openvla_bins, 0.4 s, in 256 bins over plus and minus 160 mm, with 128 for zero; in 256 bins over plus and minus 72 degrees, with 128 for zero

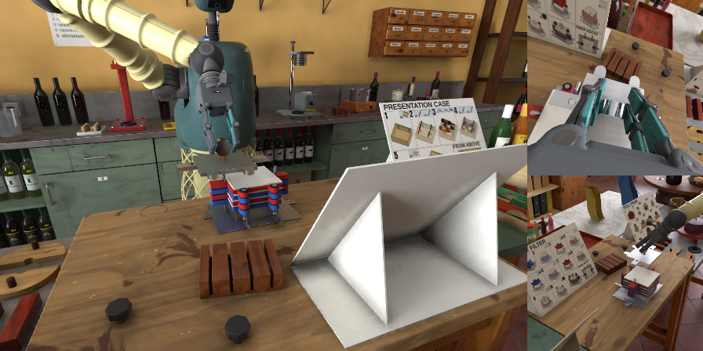R -93 -77 676, 21 94 -27, -94 12 -32, 39. Base. Camera 388, 0 -93 -36

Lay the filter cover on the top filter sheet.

168 130 172 128 128 128 0 128 128 128
